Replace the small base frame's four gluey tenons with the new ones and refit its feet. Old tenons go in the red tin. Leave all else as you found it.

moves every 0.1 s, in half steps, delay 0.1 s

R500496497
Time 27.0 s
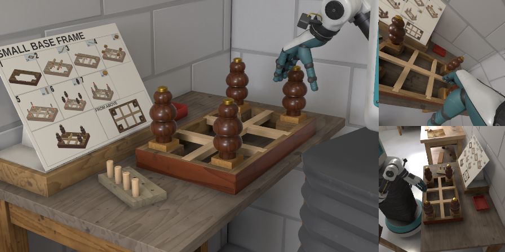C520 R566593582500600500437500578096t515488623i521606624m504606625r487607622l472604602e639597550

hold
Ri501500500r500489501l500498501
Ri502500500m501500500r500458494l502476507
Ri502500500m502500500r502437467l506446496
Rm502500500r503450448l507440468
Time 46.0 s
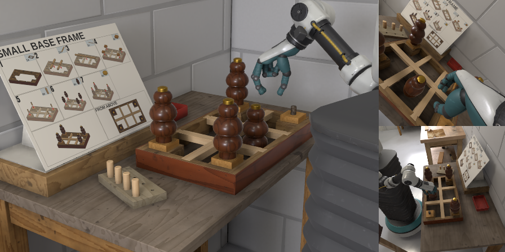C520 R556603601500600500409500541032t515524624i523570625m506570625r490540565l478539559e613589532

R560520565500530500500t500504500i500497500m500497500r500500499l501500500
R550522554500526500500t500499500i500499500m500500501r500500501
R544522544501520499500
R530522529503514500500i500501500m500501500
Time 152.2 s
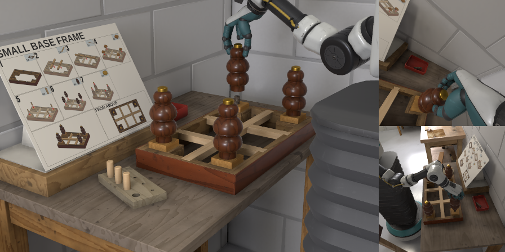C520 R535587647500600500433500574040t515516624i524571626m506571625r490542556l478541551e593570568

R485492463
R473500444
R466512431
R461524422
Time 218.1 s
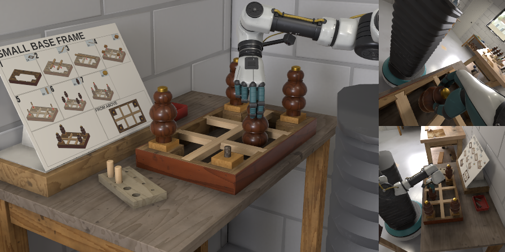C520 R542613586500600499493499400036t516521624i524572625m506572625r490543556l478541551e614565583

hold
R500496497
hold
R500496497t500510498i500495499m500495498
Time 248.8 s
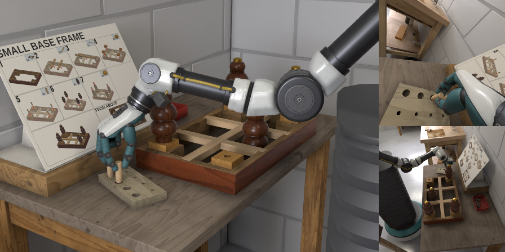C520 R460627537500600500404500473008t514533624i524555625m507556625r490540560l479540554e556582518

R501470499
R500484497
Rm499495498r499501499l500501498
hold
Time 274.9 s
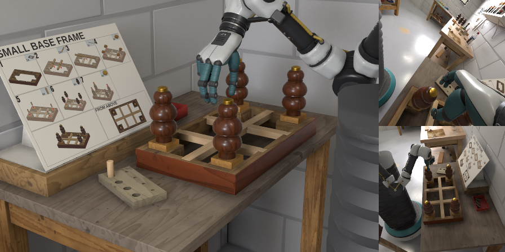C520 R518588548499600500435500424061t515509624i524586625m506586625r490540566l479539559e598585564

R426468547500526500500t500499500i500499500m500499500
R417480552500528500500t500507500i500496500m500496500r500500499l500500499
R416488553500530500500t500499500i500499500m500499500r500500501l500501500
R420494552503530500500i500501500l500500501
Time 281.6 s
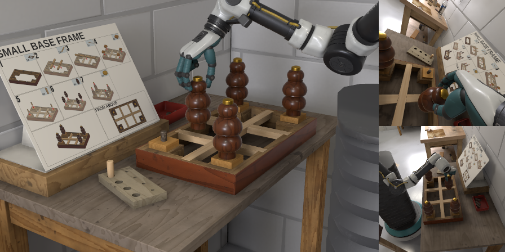C520 R507599597500600499410500456040t515519624i524574625m506573625r490543556l478541551e597571578

R533548532
R516544515
R506534503503502500500
R500522497
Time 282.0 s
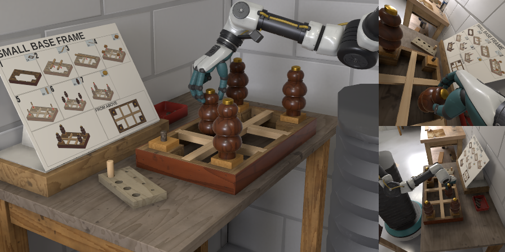C520 R514610605500600499410499456040t515519624i524574625m506573625r490543556l478541551e604569580

R500510497
hold
hold
R503496497t500511498i500494499m500494498
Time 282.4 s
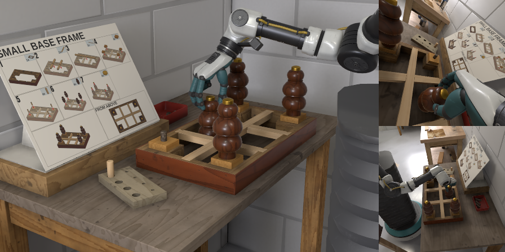C520 R514614606500600500410500457040t515519624i524574625m506573625r490543556l478541551e604571579

Rt500504500i500498500m500498500
Rt500499500i500501500m500501500
R500496497t500497500i499503500m500503500
Rt500496500i500505500m500505500
Rt500493500i500509500m500509500r500498504l500500503
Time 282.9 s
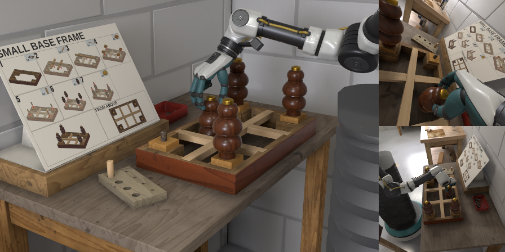C520 R514614605500600500410500457044t515516625i524575625m506575626r490543556l478541551e604571579

Ri500506500m500507500l500499503
Rt500497500m500504500r500498507l501498506
Rr500500504l500499503
Rt500501500r500500502
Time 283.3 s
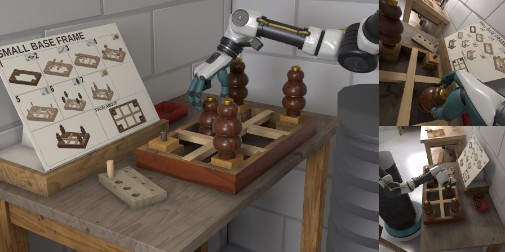C520 R514614605500600500410500457058t515510625i524583625m506583626r490541560l478540554e604571579

R500494497r500500502l500500502
R500482497
R501468499t500506500i500494500m500494500r500499503l501499503
R501458499t500512500i500488500m500488500
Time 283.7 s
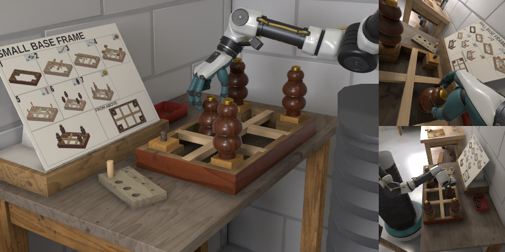C520 R514613605500600500410500457057t515511625i524583625m506583626r490541563l478540557e604570579

R499452493t500512500i500489500m500488500
R484456477500504500500t500503499i500499500m500498499
R466464458500510500500t500502500i500498500m500497500
R450482440500516500500t500502499i500498499m500497499
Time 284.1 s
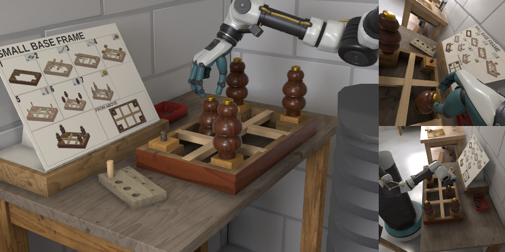C520 R513604604500600500409500458035t515522624i524572625m506572625r490540566l479539559e604568581

R441498430500520500500t500509499i499494499m500494499r500501498l500501498
R436510425500522500500t500501500i500499500m500499500r500500501l500501500
R435514424500522500500t500505499i500498500m500498499r500500499l500500499
R438516427500520500500t500497501i500501501m500502501r500500501l500500501
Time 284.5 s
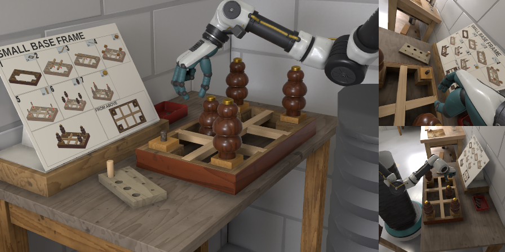C520 R501603590500600500404500471027t515526624i523569625m506568625r490540565l478540558e593578570

R442520431500520500500
R450522440500518500500
R458524449503514500500
R473522465503508500500
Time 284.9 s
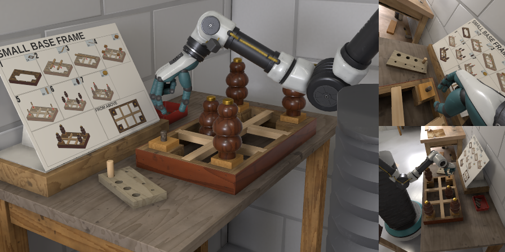C520 R489608576500600499401500485031t515524625i523570626m506570625r490540566l478540559e580587551

R485520478500506500500
R493510490
hold
hold
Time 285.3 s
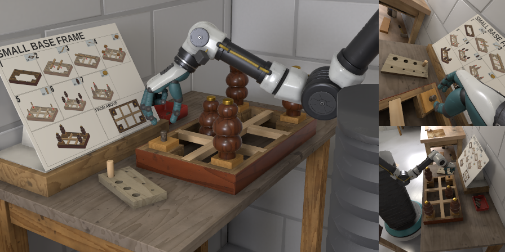C520 R484612571500600500401500490031t515524625i523570626m506570625r490540566l478540559e576589543

hold
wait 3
R501512499
R501528499
R503536497
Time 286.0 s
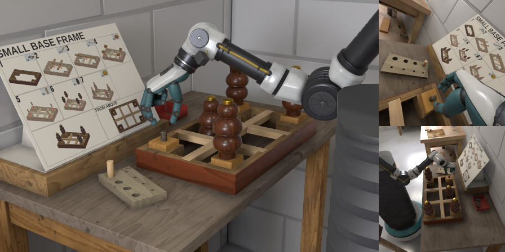C520 R484613571500600500401500490031t515524625i523570626m506570625r490540566l478540559e576589543

R503532497
R501522499
R501514499
R500506497
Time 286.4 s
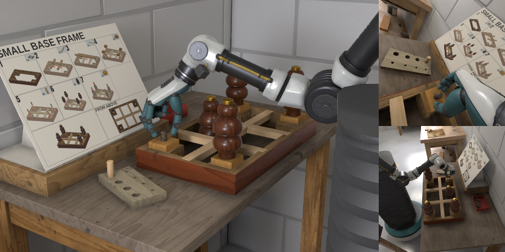C520 R484621571500600500401500490031t515524625i523570626m506570625r490540566l478540559e577590542

hold
hold
Rt500506500i500494500m500495500
hold
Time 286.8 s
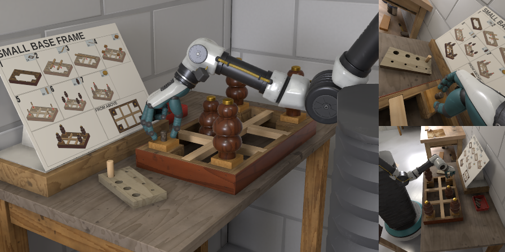C520 R484622571500600500401500490031t515524625i523570626m506570626r490540566l478540559e578590542

Rt500506500i500494500m500494500
Rt500505500i500494500m500494500
Rt500504500i500494500m500494500
Rt500505500i500494500m500494500
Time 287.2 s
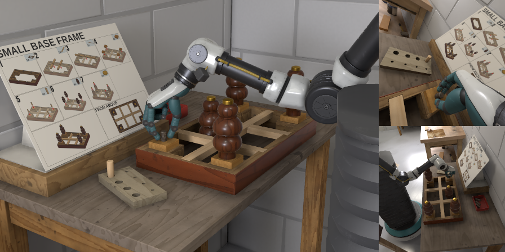C520 R484622571500600500401500490017t515531625i523562626m506563626r490540566l478540559e578590542

Rt500505500i500494500m500494500
Rt500500499i500498500m500494500
Rt500505499i500496499m500498499
Rt501511496i499495497m500497497r500500498l501500499
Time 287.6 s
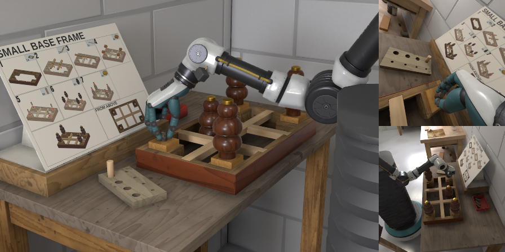C520 R484622571500600500401500490010t515532625i524557626m506557626r490540566l478540559e577590542

Rt501514496i499495498m500497497r500500497l501500497
Ri499495498
Rt501511497i499494498m499495498r500500497l501500497
Rr500500497
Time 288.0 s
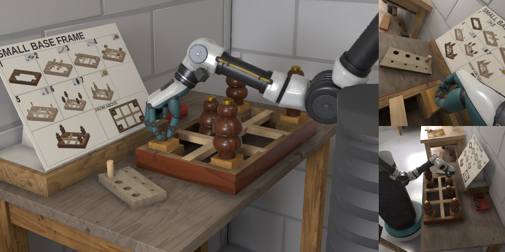C520 R484622571500600500401500490008t515534624i524557626m507558625r490540563l479540557e578590542

R501496499501498501500i498493498l500500498
R501494499501484501500t501511497r500500497l500500498
R501492499500470500500t501512496l500500498
R501492499500464500500r500501497l500501498
